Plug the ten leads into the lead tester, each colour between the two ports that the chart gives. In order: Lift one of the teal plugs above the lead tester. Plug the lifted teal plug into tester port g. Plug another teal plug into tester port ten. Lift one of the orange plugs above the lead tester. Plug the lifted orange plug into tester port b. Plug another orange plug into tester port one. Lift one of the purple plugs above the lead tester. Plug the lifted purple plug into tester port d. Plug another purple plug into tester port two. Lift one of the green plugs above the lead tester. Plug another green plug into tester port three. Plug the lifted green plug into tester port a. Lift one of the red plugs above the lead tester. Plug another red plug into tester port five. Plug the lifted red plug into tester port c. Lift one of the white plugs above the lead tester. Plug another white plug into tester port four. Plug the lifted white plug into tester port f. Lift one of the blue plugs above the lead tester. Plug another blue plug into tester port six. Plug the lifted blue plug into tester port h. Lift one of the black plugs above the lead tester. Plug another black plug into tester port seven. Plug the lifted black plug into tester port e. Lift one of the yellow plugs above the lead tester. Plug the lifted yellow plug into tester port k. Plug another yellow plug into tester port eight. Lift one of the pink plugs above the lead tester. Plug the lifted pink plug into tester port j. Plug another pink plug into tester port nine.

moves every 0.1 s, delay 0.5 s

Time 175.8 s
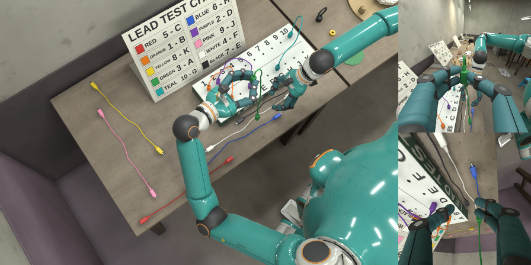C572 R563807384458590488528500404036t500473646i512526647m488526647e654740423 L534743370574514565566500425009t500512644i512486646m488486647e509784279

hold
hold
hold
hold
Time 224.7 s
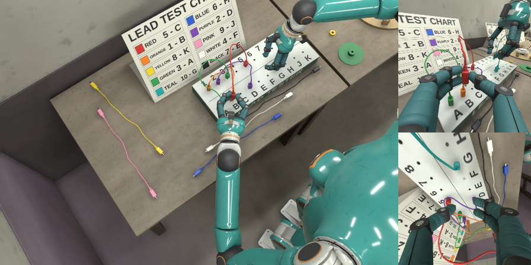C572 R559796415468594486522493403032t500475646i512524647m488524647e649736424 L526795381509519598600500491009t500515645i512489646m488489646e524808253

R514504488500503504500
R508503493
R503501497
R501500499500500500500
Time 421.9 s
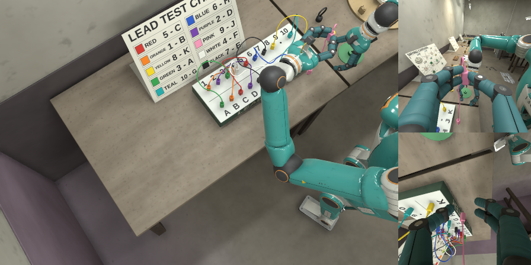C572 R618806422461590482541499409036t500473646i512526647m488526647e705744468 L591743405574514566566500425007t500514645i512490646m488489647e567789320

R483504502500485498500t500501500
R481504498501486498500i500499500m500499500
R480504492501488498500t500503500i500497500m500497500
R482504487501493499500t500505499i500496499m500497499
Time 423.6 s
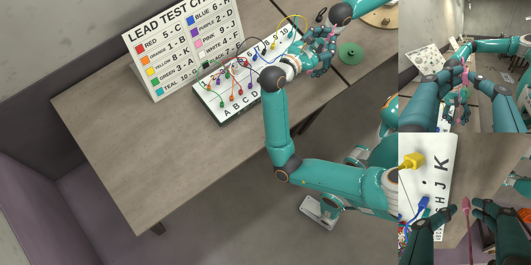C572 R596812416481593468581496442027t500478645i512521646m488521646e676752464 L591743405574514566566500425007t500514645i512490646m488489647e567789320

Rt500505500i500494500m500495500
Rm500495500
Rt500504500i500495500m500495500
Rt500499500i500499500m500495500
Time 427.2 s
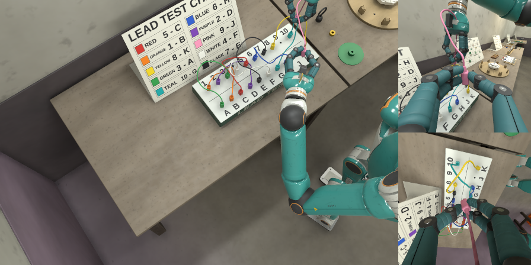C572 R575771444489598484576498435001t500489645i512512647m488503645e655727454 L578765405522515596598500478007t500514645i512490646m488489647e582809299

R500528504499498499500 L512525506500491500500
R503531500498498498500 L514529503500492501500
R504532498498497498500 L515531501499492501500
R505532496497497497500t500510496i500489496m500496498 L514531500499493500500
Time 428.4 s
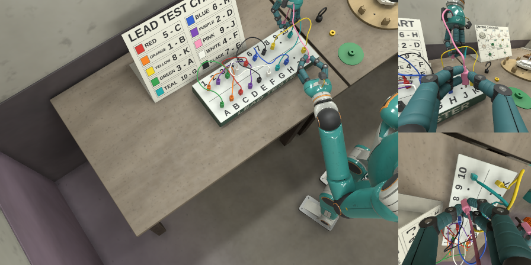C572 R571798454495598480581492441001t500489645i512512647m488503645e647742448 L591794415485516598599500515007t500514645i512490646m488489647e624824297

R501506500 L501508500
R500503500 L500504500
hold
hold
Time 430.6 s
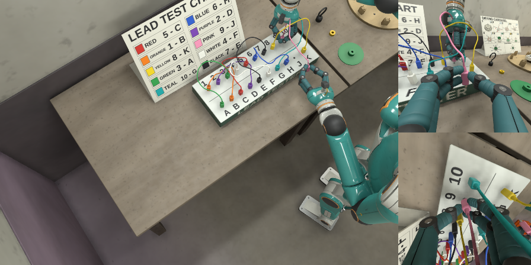C572 R573815450501597476584486448001t500490645i512512647m488503645e645751445 L595809414476515596597500525007t500514645i512490646m488489647e636824293

R500504500 L500500500
R500505499t500513494
R500506499i500483493
R500506499
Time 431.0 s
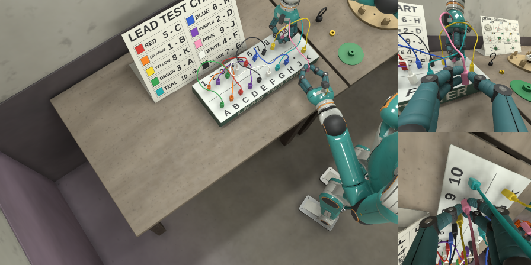C572 R573815450501597476584486448001t500490645i512512647m488503645e645751445 L595809414476515596597500525007t500514645i512490646m488489647e636824293

R500507500
R500508500
R500509500
R500509500
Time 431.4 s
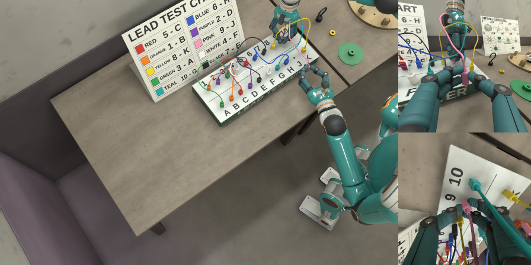C572 R573816450501597476584486448000t500491644i512513647m488502644e645751445 L595809414476515596597500525007t500514645i512490646m488489647e636824293

R500508500
R500508500
hold
hold
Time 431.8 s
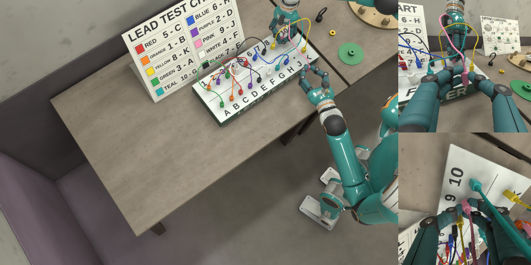C572 R573817450501597476584486448000t500491644i512513647m488502644e644752444 L595809414476515596597500525007t500514645i512490646m488489647e636824293

R500505500
R500502500
R500500501
R500498501
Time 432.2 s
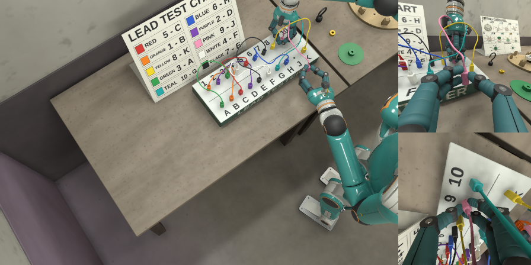C572 R573818450501597476584486448000t500491644i512513647m488502644e644752444 L595809414476515596597500525007t500514645i512490646m488489647e636824293

hold
Rt500510496i500484494m500496498
Rt500511495i500483493m500495498
Rt500512494i500482492m500494497
Rt500513494
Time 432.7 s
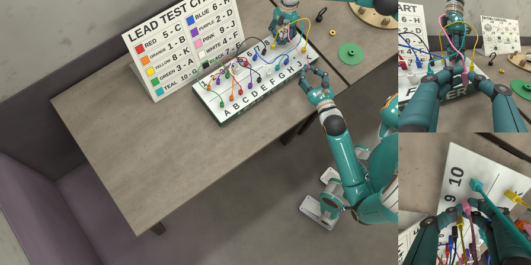C572 R573817450502597476584486448000t500491644i512513647m488502644e644752444 L595809414476516596597500525007t500514645i512490646m488489647e636824293

R500500500i500481492
R500501500t500510496i500486495m500495498
Rt500503498i500495498m500498499
Rt500499500i500501500m500501500
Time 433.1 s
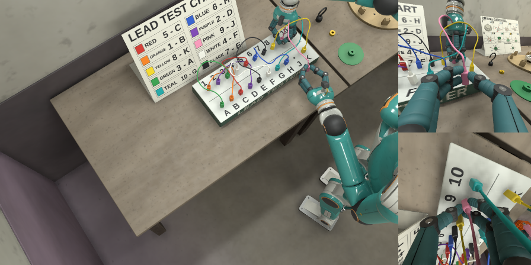C572 R573817450501597476584486448000t500491644i512513648m488502645e644752444 L595809414476515596597500525007t500514645i512490646m488489647e636824293

Rt500498500i500502500m500502500
Rt500497500i500503500m500504500
Rt500496500i500504500m500505500
Rt500490501i500508499m500517501
Rt500492501i500505499m500519501
Ri500502499m500512501
R500501500t500498500
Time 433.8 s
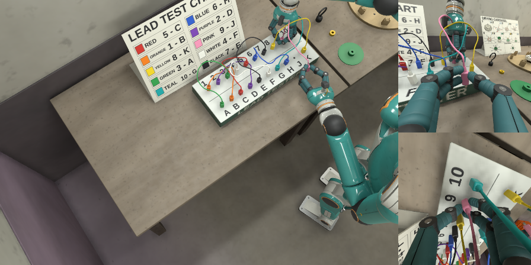C572 R573817450501597476584486448003t500489645i512515648m488503645e644752444 L595809414476515596597500525007t500514645i512490646m488489647e636824293

R500500500t500499500
R500496500i500499500
R500490499
R500480500
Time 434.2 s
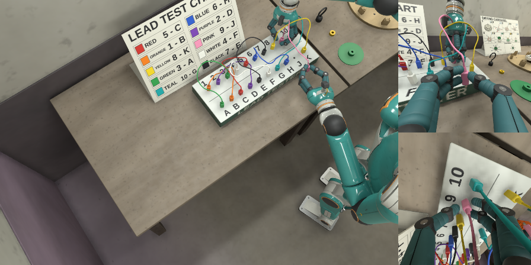C572 R573817450501597476584486448021t500481645i512521647m488516646e644752444 L595809414476515596597500525007t500514645i512490646m488489647e636824293

R501471500e504482506
R500463500501501501500
R500459501501502501500t500499500i500501500
R500458501502504502500
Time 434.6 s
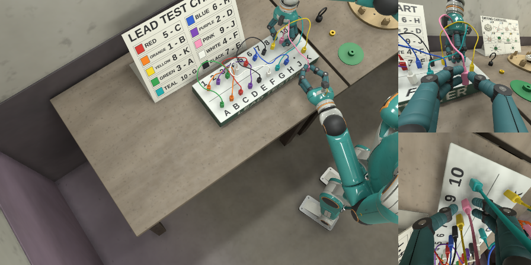C572 R573817450501597476584486448025t500479646i512521647m488521646e644752444 L595809414476515596597500525007t500514645i512490646m488489647e636824293

R499458501503506503500t500498500m500501501
R503459505502508503500i500501500
R507462507501508504500t500498500i500502500m500502500e517479512
R509469508499507504500t500499500m500501500
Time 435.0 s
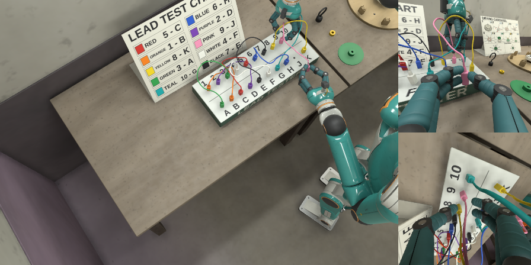C572 R573805450500597477584487447025t500479646i512521647m488521646e646745447 L595809414476515596597500525007t500514645i512490646m488489647e636824293

R508476507498506504500i500501500
R505484505499505503500
R503490504
R501495502499501501500
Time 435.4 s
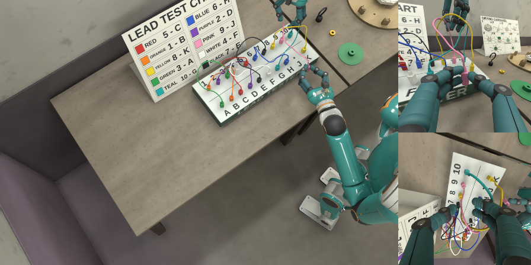C572 R573787451495598481579492440027t500477646i512521647m488522647e650736451 L595809414476515596597500525007t500514645i512490646m488489647e636824293

hold
R500501500
hold
hold
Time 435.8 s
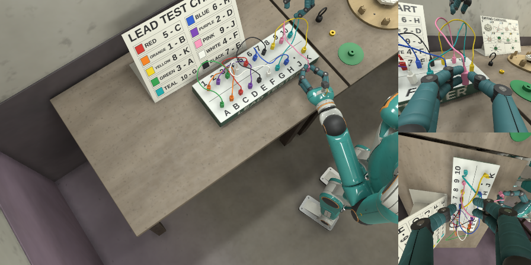C572 R576776454487597480574496432029t500476646i512523647m488523647e657731455 L595809414476515596597500525007t500514645i512490646m488489647e636824293

hold
R505500502500501500500
R511501504500503501500t500499500i500501500m500501500
R520502507499505503500
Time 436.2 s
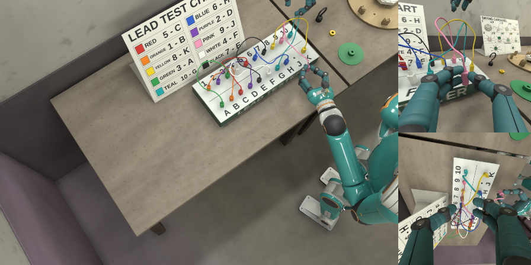C572 R577775454486597480573496432029t500476646i512523647m488523647e658731456 L595809414476515596597500525007t500514645i512490646m488489647e636824293

R529503509498507505500t500498500i500502500m500502500
R536504511497509506500 L500500501500499500500
R537505511496510506500e553503516 L500500503500498501500
R523503506497507504500 L500500502500498501500e501500502
R508501502 Le492501497
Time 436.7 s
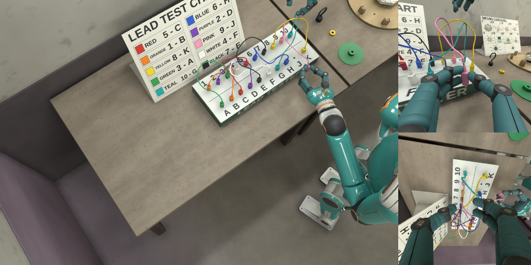C572 R579775455485597480572497430030t500476646i512523647m488523647e661731458 L594809414476515596597500525007t500514645i512490646m488489647e636824293

R501502499500500500500t500499500m500501500 L499501500500499500500e489502496
R513507498499504503500 L500499504501496501500e504499504
R528516496498508505500 L501501507500493502500e519498510
R525512497498506504500 L502500506500494502500e510499507
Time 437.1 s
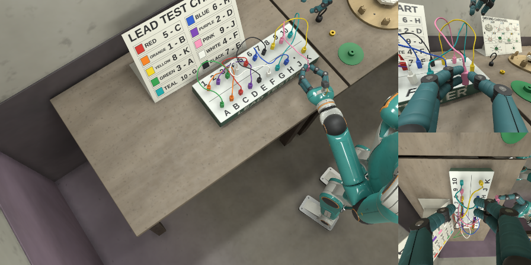C572 R593776460474594479562499422033t500474646i512525647m488524647e681733466 L594809414474515595597501526007t500514645i512490646m488489647e637824293

Le492501499
R499501499 Le481502495
Ri500501500 Le478501494
R509507498499503502500 L501500503501497501500e494500500
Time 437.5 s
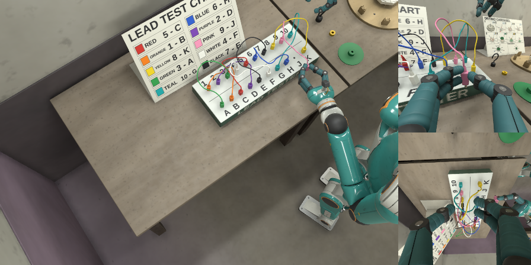C572 R596778460471593479558500419034t500474646i512525647m488525647e688734467 L594809415471515595596501529007t500513645i512490646m488489647e636824293

R524516494498508505500 L501500506501493503500e520498510
R525517493498507504500 L502501506500494503500e519499510
R512508496499503502500 L501500503500497502500e495501503
Le476502496
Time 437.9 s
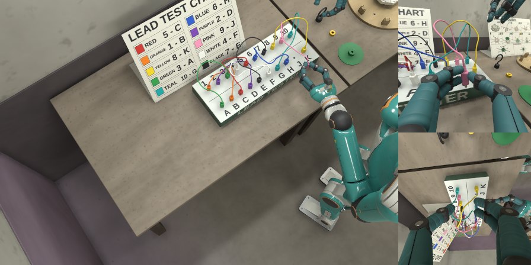C572 R603781459466592479554501416035t500473646i512525647m488525647e697735468 L594809417466514593594503534007t500513645i512490646m488489647e635824294

R498500500 Le468501495
Le465499496
Le464498497
R503502499500501500500 L500500501500499500500e468497500
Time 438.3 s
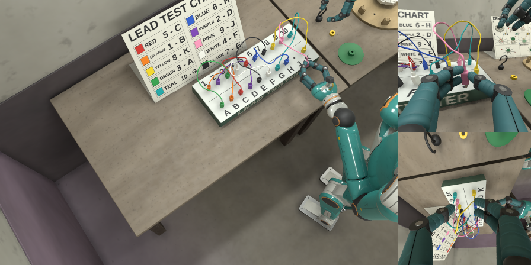C572 R610786457461590480547501412035t500473646i512526647m488525647e707735468 L595809418459512590591505540007t500513645i512490646m488489647e637824296

R513513494499505503500 L499501504500496501500e492499507
R525523489498508506500 L500501508501492503500e517501513
R529530485497510506500 L501501510501490504500
R524533483497510506500 L500501511501490504500
